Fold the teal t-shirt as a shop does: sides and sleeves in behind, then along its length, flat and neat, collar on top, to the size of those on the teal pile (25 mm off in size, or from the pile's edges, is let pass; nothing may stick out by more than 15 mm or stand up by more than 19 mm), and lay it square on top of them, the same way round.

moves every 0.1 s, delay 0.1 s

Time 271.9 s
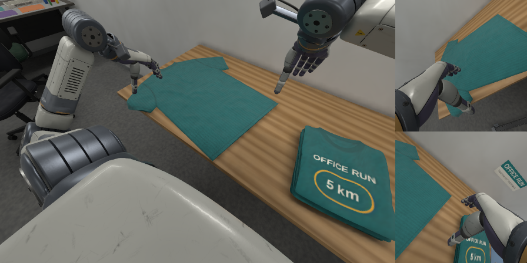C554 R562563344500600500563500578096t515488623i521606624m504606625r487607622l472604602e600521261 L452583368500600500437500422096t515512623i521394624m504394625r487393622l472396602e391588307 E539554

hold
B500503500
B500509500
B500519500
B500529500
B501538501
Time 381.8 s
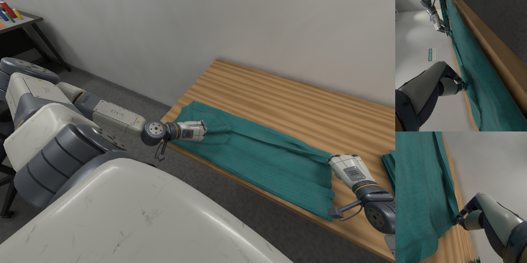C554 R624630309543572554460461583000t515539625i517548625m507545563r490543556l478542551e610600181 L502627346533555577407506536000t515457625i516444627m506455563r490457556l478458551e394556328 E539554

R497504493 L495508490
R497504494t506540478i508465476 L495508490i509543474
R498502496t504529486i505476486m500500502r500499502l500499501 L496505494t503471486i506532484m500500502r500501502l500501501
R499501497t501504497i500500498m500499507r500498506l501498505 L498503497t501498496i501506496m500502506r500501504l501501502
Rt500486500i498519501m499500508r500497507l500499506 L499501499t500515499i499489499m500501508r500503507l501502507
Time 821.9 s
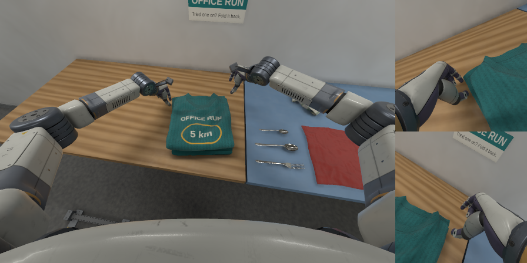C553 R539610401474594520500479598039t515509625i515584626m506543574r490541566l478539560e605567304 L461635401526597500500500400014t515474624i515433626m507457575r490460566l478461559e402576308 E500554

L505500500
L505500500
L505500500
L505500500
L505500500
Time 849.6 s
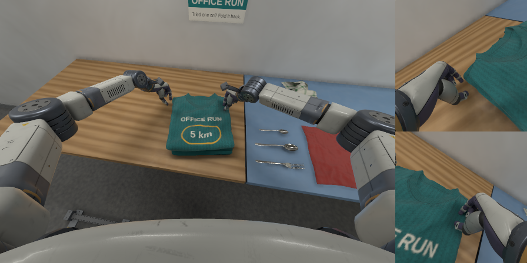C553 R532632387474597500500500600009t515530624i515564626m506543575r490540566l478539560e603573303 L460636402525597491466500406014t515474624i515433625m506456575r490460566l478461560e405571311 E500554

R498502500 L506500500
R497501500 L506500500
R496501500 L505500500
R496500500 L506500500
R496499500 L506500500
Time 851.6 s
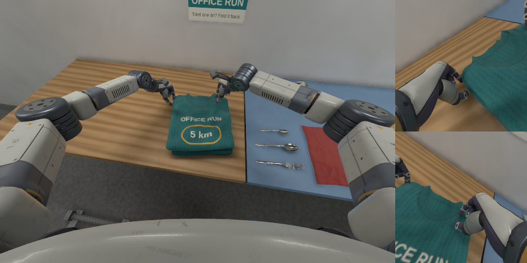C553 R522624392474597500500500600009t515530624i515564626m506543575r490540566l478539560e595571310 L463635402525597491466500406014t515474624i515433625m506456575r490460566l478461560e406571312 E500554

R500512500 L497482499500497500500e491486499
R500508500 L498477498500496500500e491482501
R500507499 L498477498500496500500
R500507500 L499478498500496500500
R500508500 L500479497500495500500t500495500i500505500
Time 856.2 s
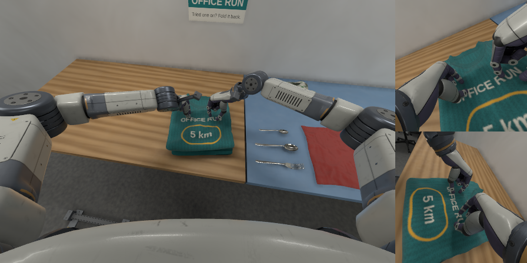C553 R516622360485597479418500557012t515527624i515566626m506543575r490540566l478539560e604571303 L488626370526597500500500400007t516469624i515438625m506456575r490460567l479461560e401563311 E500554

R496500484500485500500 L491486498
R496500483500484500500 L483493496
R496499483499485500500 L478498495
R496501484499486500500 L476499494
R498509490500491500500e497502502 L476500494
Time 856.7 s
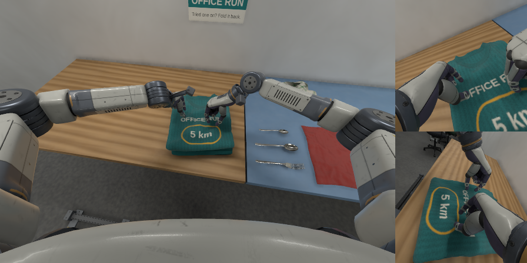C553 R514622352491597476406500534012t515527624i515566626m506543575r490540566l478539560e603573304 L480622369526597500500500400016t515475624i515432625m506456575r490460567l479461560e394561307 E500554

R499516496 L477499494
R500516500 L477499495e482493487
R500511500 L479500495
R500508500 L485508497
R500507500 L494516498
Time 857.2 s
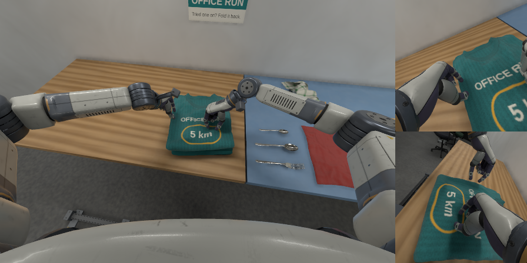C553 R514628351492597475405500531012t515527624i515566626m506543575r490540566l478539560e602574304 L470623366526597500500501400016t515475624i515432625m506456575r490460567l479461560e386560301 E500554

R500507501 L499517500
R500507501 L501513500
R500507500 L501509500
R500506499 L500508500
R500504500 L500508500
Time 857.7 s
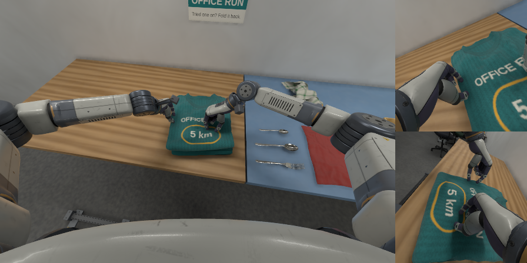C553 R514631351492597475405500531012t515527624i515566626m506543575r490540566l478539560e602576303 L470629366526597500500500400016t515475624i515432625m506456575r490460567l479461560e386563301 E500554

L500508500
L500508500
L500508500
R500496499 L501505500
R500491499
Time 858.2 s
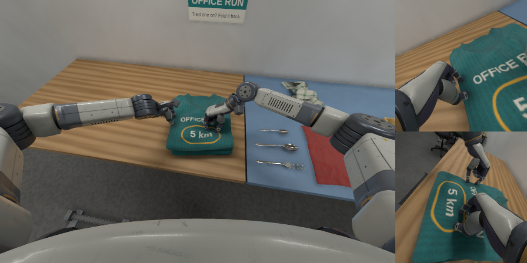C553 R514631351492597475405500531012t515527624i515566626m506543575r490540566l478539560e602576303 L470633366526597500500500400016t515475624i516432625m506456575r490460567l479461560e387565301 E500554

R501488500 L502501500t499500500i499500500
R501488500
R500484500 L502500500
R500481500500501500500t500497500i500504500 L502499500i500499500
R505484499501507501500 L501494500
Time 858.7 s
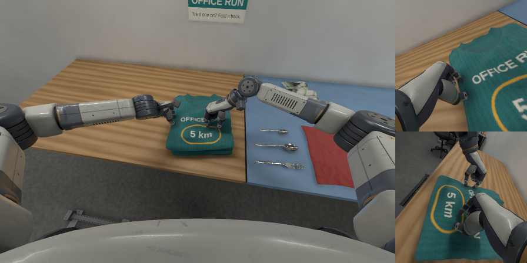C553 R514624351492597476405500532013t515527624i515566626m506543575r490540566l478539560e603573304 L471633366526597500500500400015t515474624i515432625m507456575r490460567l479461560e387565301 E500554

R511490497501515501500 L500489500
R515493495502519502500 L500486500
R516494494502520502500e526490480 L501485500
R515494495503520502500 L501482500e498488501
R514494496503520502500 L499480499t500501500i500499500e497487500
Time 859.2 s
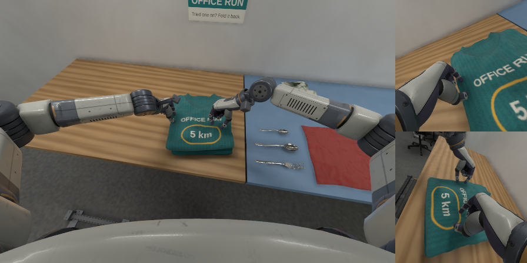C553 R520620349483597483419496558017t515524624i515569626m506543575r490540566l478539560e614569295 L471626366526597500500500400016t515475624i515431625m507456575r490460567l479461560e387562301 E500554

R514494495502520502500 L497483493501500500500e492490495
R515494494502520502500 L495488486503500500500e490497491
R515494494502520502500 L494491481504500500500e487498488
R514494495502520502500 L494491480504500500500
R514494495502521502500 L494491480504500500500
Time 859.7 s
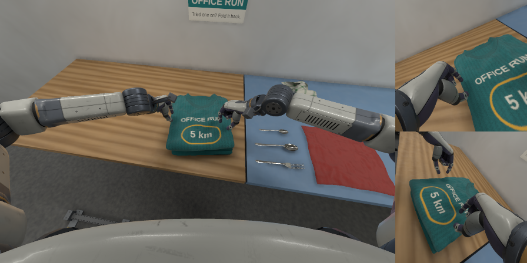C553 R527617347476597494443491582017t515524624i515569626m506543575r490540566l478539560e623567286 L469619360526597505500505400017t514475624i515431625m507456575r490460567l479461560e382559297 E500554

R514494495502521502500 L495491481504500500500
R514494495502520502500 L494492481504500500500
R514495495502520501500 L494491481504500499500
R514495495503520501500 L494491481504500500500
R514494495503520502500 L495492481504500500500
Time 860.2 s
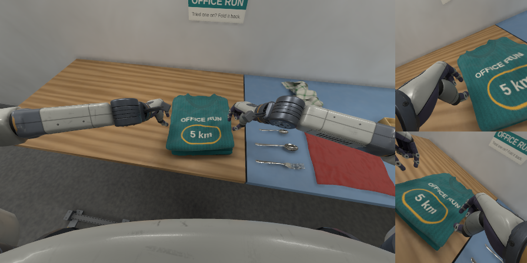C553 R534614345473596507475486596017t515524624i515569626m506543575r490540566l478539560e627569278 L466615350526596512500513401017t514475624i515431625m507456575r490460567l479461560e376559290 E500554

R514494495502520502500 L495492481504500500500
R513495495502519502500 L494492482504500500500
R508496497501512501500 L496494488
R503499499500505500500
hold
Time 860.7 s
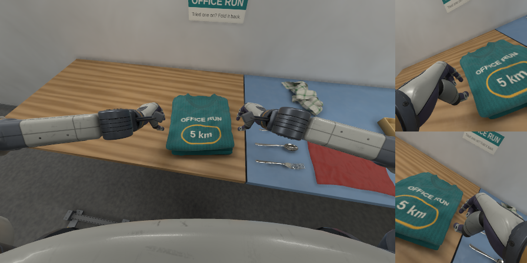C553 R540611344474595517500483598017t515524624i515569626m506543575r490540566l478539560e628570275 L464611344526595517500518402017t514475624i515431625m507456575r490460567l479461560e372559285 E500554

hold
hold
R496503505499505500500t500496500i499504500
R493506510497511501500
R491509515496514501500
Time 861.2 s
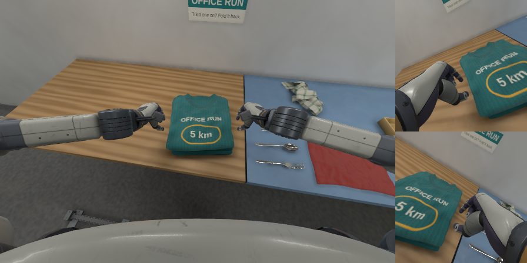C553 R538613346474595517507485599021t515522624i515572626m506543575r490540566l478539560e625572279 L464611344526595517500518402017t514475624i515431625m507456575r490460567l479461560e372559285 E500554

R491509515496514501500i500501500
R491509515496514501500e481510523
R491508514496514501500
R492508514496514501500
R491508514496514501500
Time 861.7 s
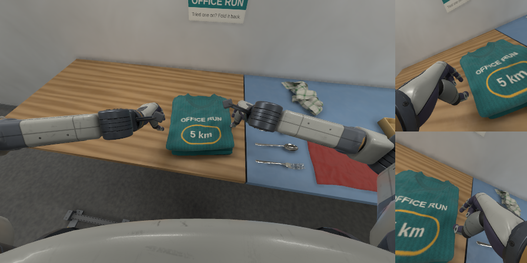C553 R534617353476596516530492595023t515521624i515573626m506543575r490540566l478539560e615578290 L464612344526595517500518402017t514475624i515431625m507456575r490460567l479461560e372559285 E500554

R492508514496514501500
R492508514496513501500
R492508514496513501500
R492509513496513501500
R494514509
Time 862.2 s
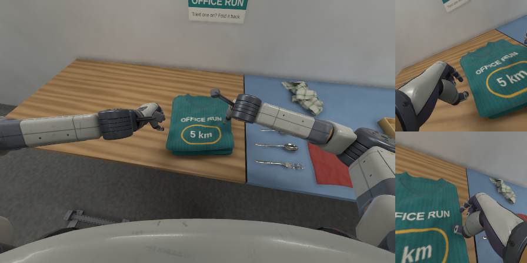C553 R530621360478596514552499586023t515521624i515573626m506543575r490540566l478539560e604583298 L464612344526595517500518402017t514475624i515431625m507456575r490460567l479461560e372559285 E500554

R497518504499504500500
R500517500
R501512500e500502499
R500509500
R500508500
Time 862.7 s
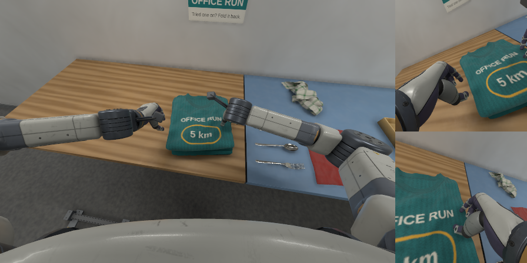C553 R529628361478597514555500584023t515521624i515573626m506543575r490540566l478539560e602586298 L464612344526595517500518402017t514475624i515431625m507456575r490460567l479461560e372559285 E500554

R500508500 L500500500
R500508500
R500508500
R500508500
R500506500
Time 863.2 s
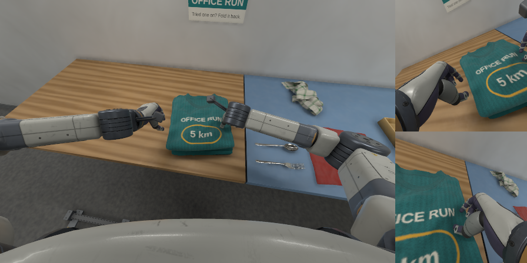C553 R529632361478597514555500584023t515521624i515573626m506543575r490540566l478539560e602587297 L464612344526595517500518402017t514475624i515431625m507456575r490460567l479461560e372559285 E500554

hold
hold
R500500500
R500495500t500499500
R500489500i500500499
R500486500
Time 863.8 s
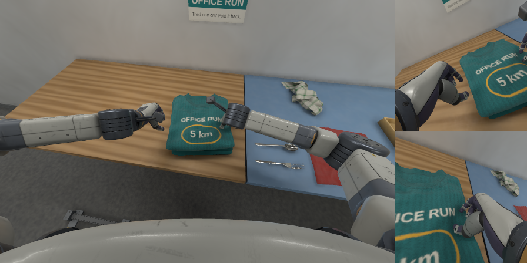C553 R529631361478597514555500584023t515520624i515573626m506543575r490540566l478539560e602587297 L464612343526595517500518402017t514475624i515431625m507456575r490460567l479461560e372559285 E500554

R500484500
R500482500
R501480500500499500500t500493500i500507500e503489504
R503483496501496500500t500481500i500519501
R506488491502492499500t501474500i500526500
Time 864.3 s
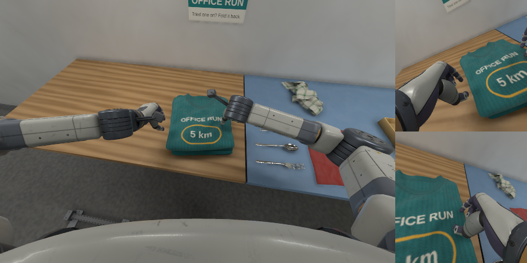C554 R530623360478597514554500584029t515516624i515577625m506543575r490540566l478539560e604583298 L464612343526595517500518402017t514475624i515431625m507456575r490460567l479461560e372559285 E500554

R508491487503490499500t500477499i500522499
R508492487503489499500t500484498i500515498
R508492488503489499500
R508492488503490499500
R508492488503490500500
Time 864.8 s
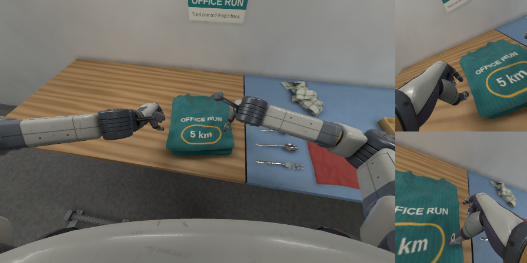C553 R533618355478596515539495592072t515488623i515606624m506543575r490540566l478539560e613580292 L464612343526595517500518402017t514475624i515431625m507456575r490460567l479461560e372559285 E500554

R508492488503490500500
R508492488503489499500
R508492487503489499500
R508492487503490499500
R508492488503490499500
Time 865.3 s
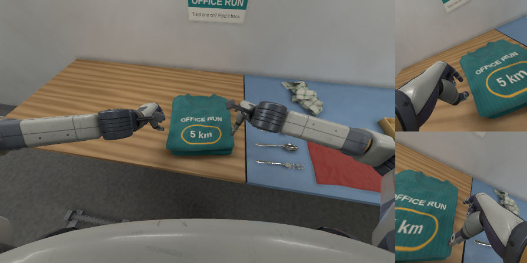C553 R537614348476596516521489597072t515487623i515606624m506543575r490540566l478539560e622575283 L464612343526595517500517402017t514475624i515431625m507456575r490460567l479461560e372559285 E500554

R508492488503490499500
R508492488503490500500
R508492487503489500500
R508492488503490499500
R505494492
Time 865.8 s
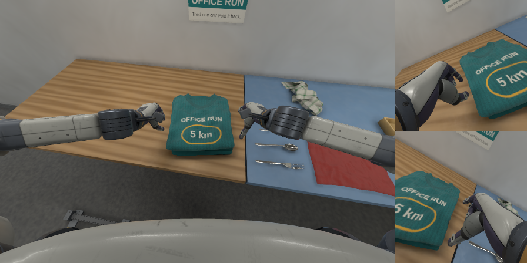C553 R541610342474595517504484599072t515487623i515606624m506543575r490540566l478539560e629569273 L464612343526595517500518402017t514475624i515431625m507456575r490460567l479461560e372559285 E500554

R502498497500498500500
hold
hold
hold
R503498499 L497498498499500500500t501512500i500488500
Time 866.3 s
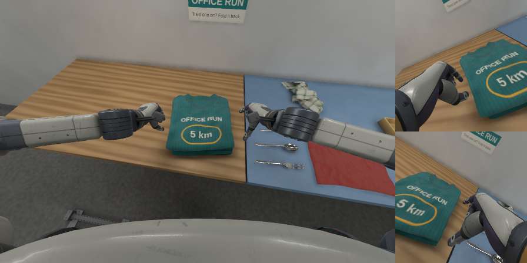C554 R542609341474595516500483599072t515487623i515606624m506543575r490540566l478539560e630568272 L464612343526595517500517402017t514475624i515431625m507456575r490460567l479461560e372559285 E500554

R506495498498500500500 L494495497498500500500t501524500i500476500
R509493497497500500500 L490492496497500500500t500532499i500468499e492488491
R510492496496500500500 L488491495497500500500t500526498i500476498
R512491495496500500500 L486490493496500500500i500487498
R513490494496500500500 L486489492495500500500t500506499
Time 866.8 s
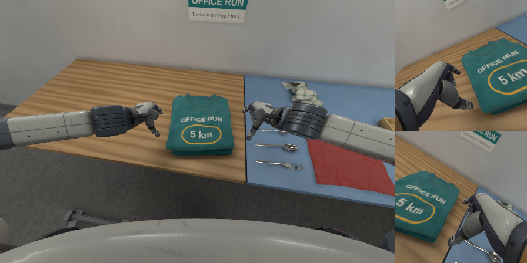C553 R546607339474596513500487599072t515487623i515606624m506543575r490540566l478539560e632564269 L460609342526596513500514401067t515509624i515397624m506456575r490460567l479461560e369555280 E500554

R515490494495500500500 L484487493495500500500
R515489494495500500500 L483487493495500500500
R516489494495500500500 L483487492495500500500
R516488494495500500500 L483487492494500500500
R516488494494500500500 L482486492494500500500
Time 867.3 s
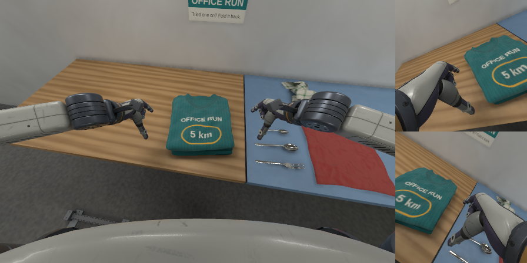C553 R553601336474596505500495600072t515487623i515606624m506543575r490540566l478539560e636558262 L451603337526596505500505400072t515512623i515394624m506456575r490460567l479461560e364551271 E500554

R515489494494499500500 L482486492495500500500
R515490494495499500500 L483488493495500500500
R514490495495500500500 L484489493495500500500
R514490495495501500500 L486489494495500500500
R512491496496500500500 L487490494496500500500
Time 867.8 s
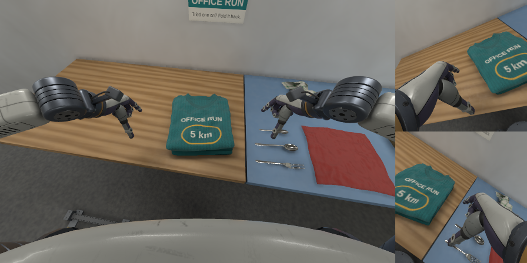C553 R560596333474596496500504600072t515487623i515606624m506543575r490540566l478539560e638554256 L443596333526596496500496400072t515512623i515394624m506456575r490460567l479461560e361548263 E500554

R510493496497500500500 L489492495497500500500
R507495497498500500500 L491494496497500500500
R504497498498500500500 L495496498
R502499500
hold
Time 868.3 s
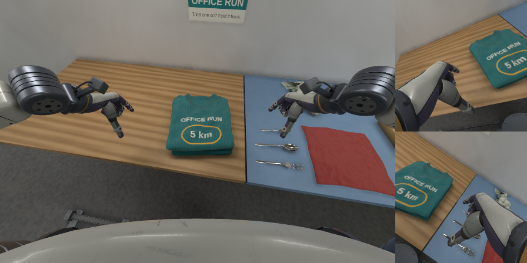C553 R564593331474596492500509600072t515487623i515606624m506543575r490540566l478539560e638553254 L439593331526596492500491400072t515512623i515394624m506456575r490460567l479461560e360548259 E500554

hold
hold
hold
hold
hold
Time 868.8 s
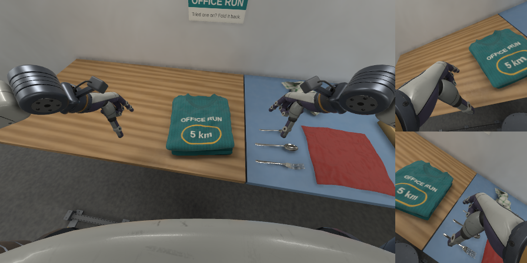C553 R564593331474596491500509600072t515487623i515606624m506543575r490540566l478539560e638553254 L439593331526596492500491400072t515512623i515394624m506456575r490460567l479461560e360548259 E500554

hold
hold
hold
hold
hold
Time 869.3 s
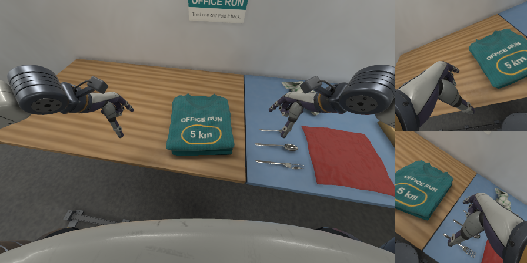C553 R564593331474596491500509600072t515487623i515606624m506543575r490540566l478539560e638553254 L439593331526596492500491400072t515512623i515394624m506456575r490460567l479461560e360548259 E500554

done
